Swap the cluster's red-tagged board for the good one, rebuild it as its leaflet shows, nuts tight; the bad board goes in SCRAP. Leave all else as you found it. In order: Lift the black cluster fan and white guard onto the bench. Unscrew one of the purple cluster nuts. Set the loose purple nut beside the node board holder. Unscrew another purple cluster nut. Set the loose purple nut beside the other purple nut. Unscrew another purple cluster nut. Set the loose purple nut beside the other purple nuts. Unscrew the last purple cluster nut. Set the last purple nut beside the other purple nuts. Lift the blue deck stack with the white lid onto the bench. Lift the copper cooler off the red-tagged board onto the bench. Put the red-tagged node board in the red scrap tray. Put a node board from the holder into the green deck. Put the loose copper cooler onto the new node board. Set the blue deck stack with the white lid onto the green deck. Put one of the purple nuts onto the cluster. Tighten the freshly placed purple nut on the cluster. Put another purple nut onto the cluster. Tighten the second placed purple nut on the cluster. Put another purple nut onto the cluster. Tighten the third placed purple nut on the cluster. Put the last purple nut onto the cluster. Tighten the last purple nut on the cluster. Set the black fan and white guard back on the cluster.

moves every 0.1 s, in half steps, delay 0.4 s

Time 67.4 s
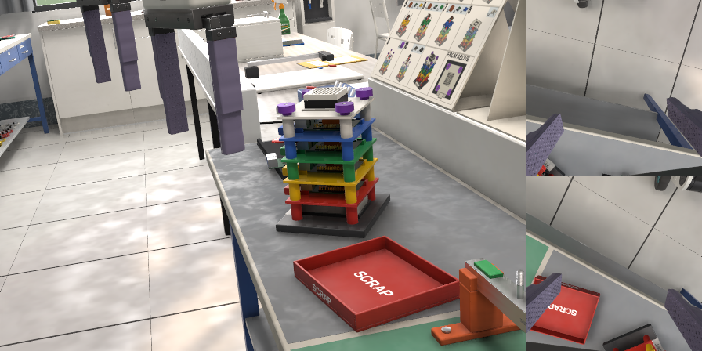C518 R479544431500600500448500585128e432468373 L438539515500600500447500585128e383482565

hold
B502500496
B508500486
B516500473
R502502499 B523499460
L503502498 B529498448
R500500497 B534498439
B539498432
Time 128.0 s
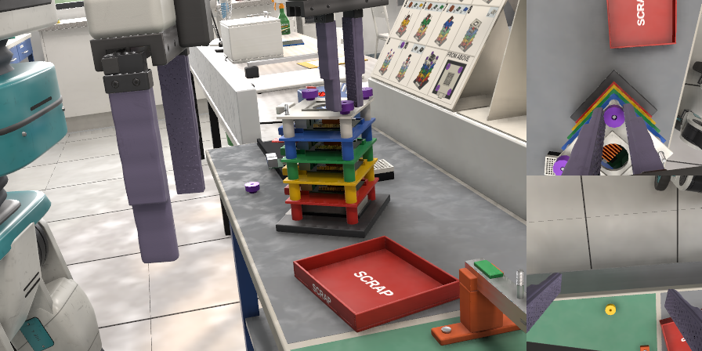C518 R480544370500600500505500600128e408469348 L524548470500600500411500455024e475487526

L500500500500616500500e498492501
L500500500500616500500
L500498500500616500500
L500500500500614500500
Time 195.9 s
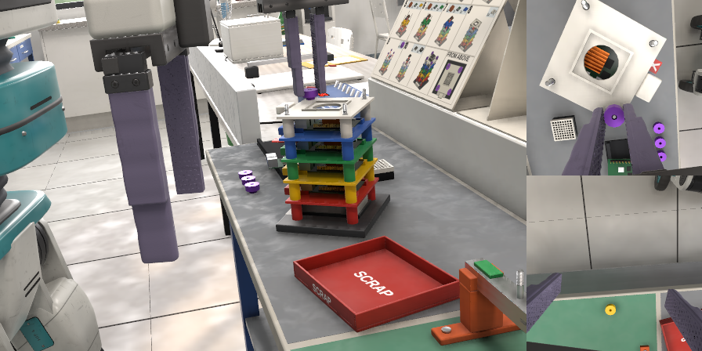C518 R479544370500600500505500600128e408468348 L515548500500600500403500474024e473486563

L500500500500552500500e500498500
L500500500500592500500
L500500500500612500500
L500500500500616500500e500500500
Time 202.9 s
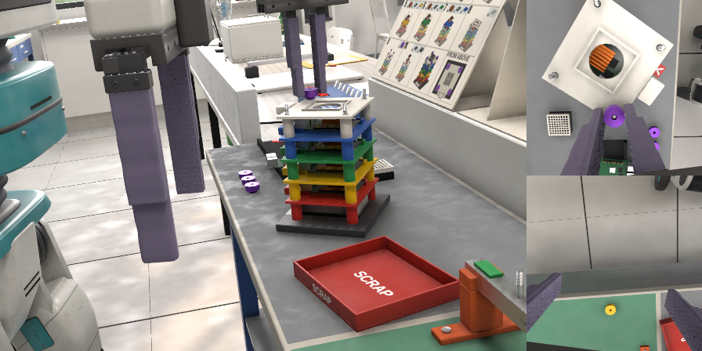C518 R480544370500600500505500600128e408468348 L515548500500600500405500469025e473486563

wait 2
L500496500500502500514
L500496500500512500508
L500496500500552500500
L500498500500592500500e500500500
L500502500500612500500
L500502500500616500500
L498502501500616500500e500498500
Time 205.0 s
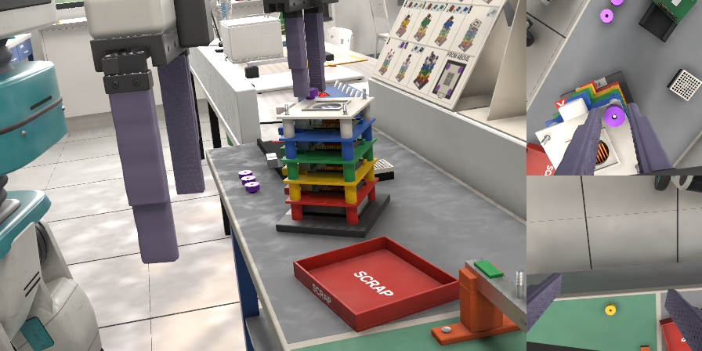C518 R479544370500600500505500600128e408468348 L515548500500600500570500572033e473488563

L500500500500616500500e500498500
L501500502500614500500
L500500500500614500500
L500500500500616500500
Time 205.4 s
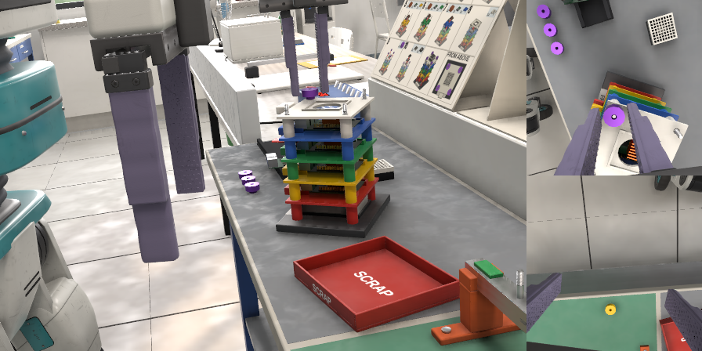C518 R480544370500600500505500600128e408468348 L515548500500600500600500493033e473488563

L500500500500616500500e500498500
L500502500500614500500
L500500500500606500500
L500500500500568500500
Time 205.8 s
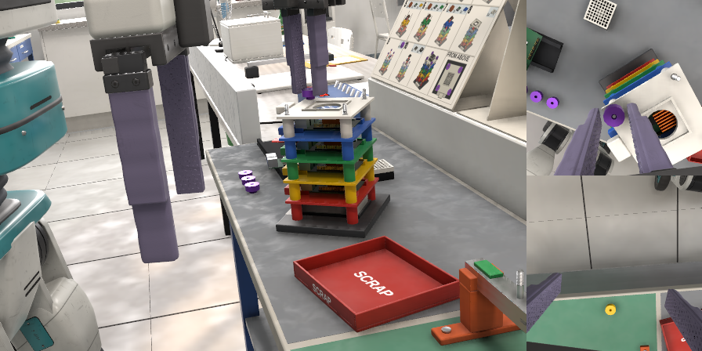C518 R479544370500600500505500600128e408468348 L515548500500600500559500419033e473489562

hold
hold
hold
hold
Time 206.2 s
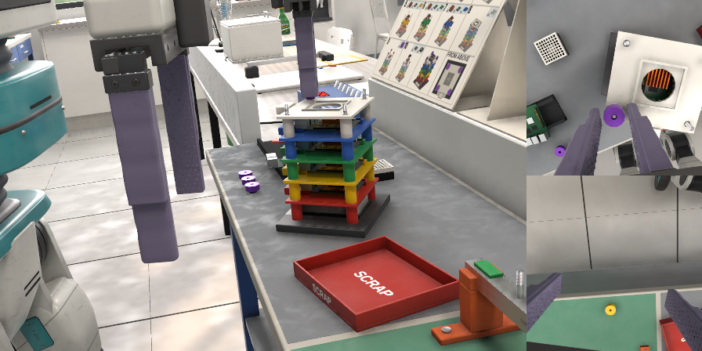C518 R479544370500600500505500600128e408468348 L515548500500600500483500401033e473489562

hold
L500502500
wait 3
L500500500500500500488
hold
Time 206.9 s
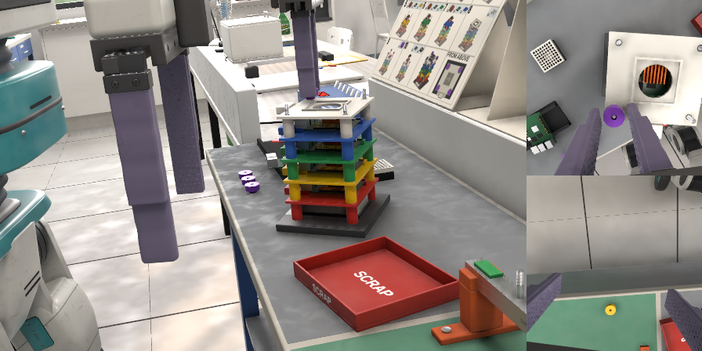C518 R479544370500600500505500600128e408468348 L515548500500600500479500402033e473489562

hold
hold
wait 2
L500500500500474500500
L500500500500428500500e500494500
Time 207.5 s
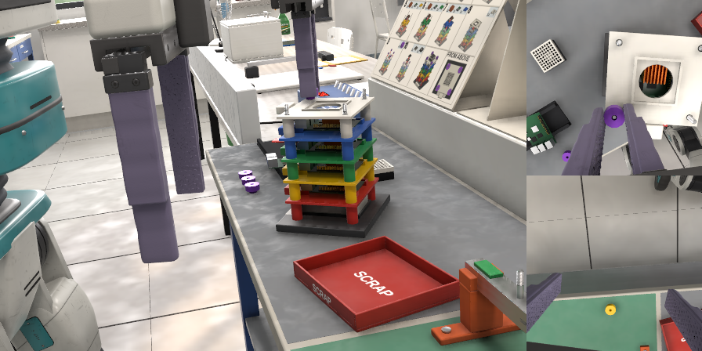C518 R479544370500600500505500600128e408468348 L515548500500600500479500402024e473489562

L500500500500396500500
L500500500500386500500
L500500500500384500500e500498500
L500500500500384500500
L500500500500384500500
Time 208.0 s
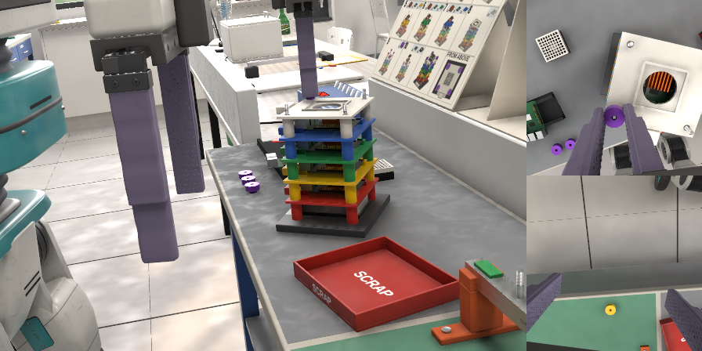C518 R480544370500600500505500600128e408468348 L515548500500600500504500400024e473489562

L500500500500384500500e500498500
L500500500500384500500
L500500500500384500500e500496500
L500500500500384500500
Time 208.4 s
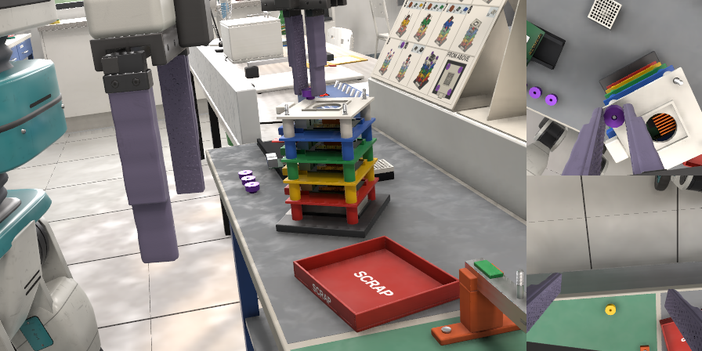C518 R479544370500600500505500600128e408468348 L515548500500600500579500438024e473489563

L500500500500384500500
L500500500500384500500e498492501
L500500500500386500500
L500500500500384500500
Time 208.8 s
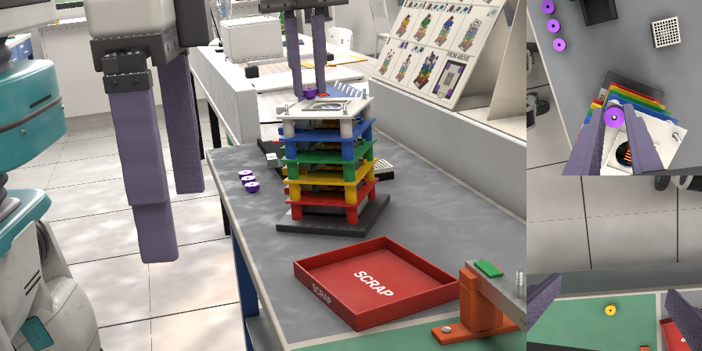C518 R479544370500600500505500600128e408468348 L515548500500600500598500521024e473488563

L500500500500384500500
L500500500500384500500
L500500500500384500500e500494500
L500500500500384500500
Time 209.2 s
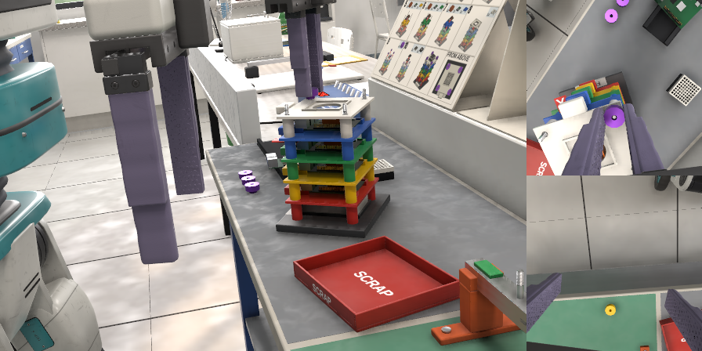C518 R479545370500600500505500600128e408469348 L515548500500600500547500588024e473487563

L500500500500384500500
L500500500500384500500e500498500
L500500500500386500500
L500500500500386500500e498492501
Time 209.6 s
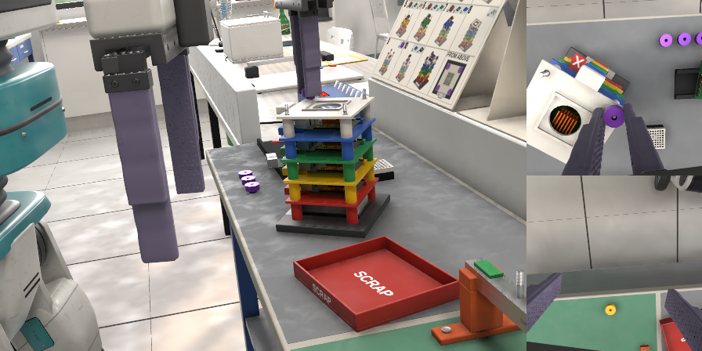C518 R480544370500600500505500600128e408468348 L514548500500600500463500593024e473487563

L500500500500384500500
L500500500500410500500
L500500500500456500500
hold
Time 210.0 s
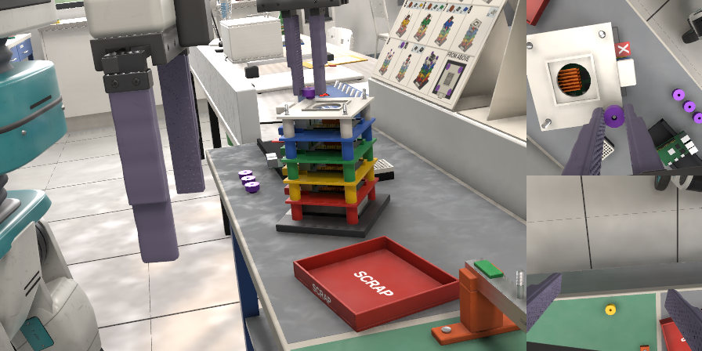C518 R480544370500600500505500600128e408468348 L515548500500600500405500531024e473487563

hold
L500500500500502500509
L500500500500512500500
L500500500500552500500
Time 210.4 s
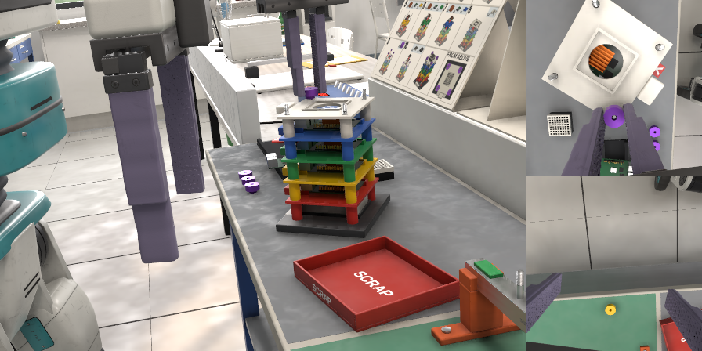C518 R479544370500600500505500600128e408469348 L515548500500600500405500469024e473486563

L500500500500594500500
L500500500500612500500e500498500
L500500500500614500500
L500500500500614500500
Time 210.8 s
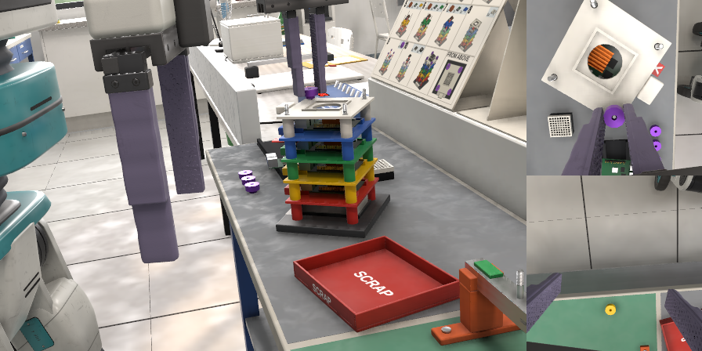C518 R479544370500600500505500600128e408469348 L515548500500600500403500477030e473486563

L500500500500616500500
L500500500500616500500e500498500
L500500500500616500500
L500500500500616500500
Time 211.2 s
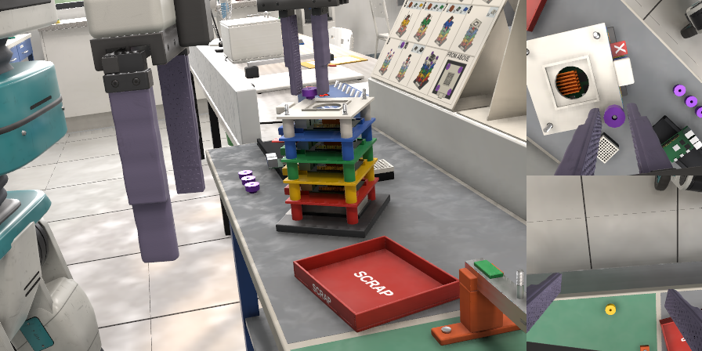C518 R479544370500600500505500600128e408468348 L515548500500600500417500556033e473487563

L500502500500614500500
L500500500500614500500e502500496
L500500500502616499500
L500500500502616499500
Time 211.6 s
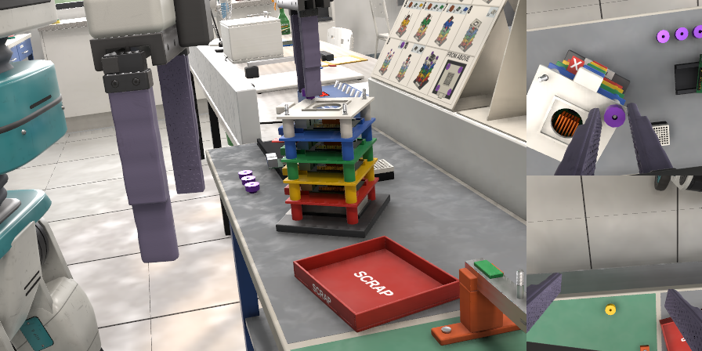C518 R479544370500600500505500600128e408468348 L515548500500600500491500600033e473487563

L500500500500614500500e500498500
L500500500500614500500
L500500500500616500500
L500500500500616500500
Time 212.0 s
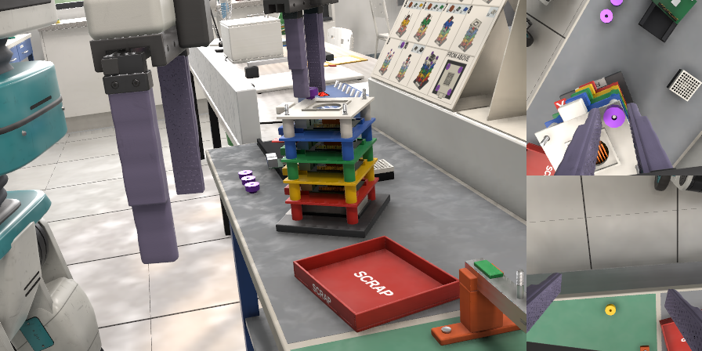C518 R479544370500600500505500600128e408468348 L515548500500600500570500571033e473488563

L501500502500614500500e500496500
L501502502500614500500
L500500500500616500500
L499500498500616500500
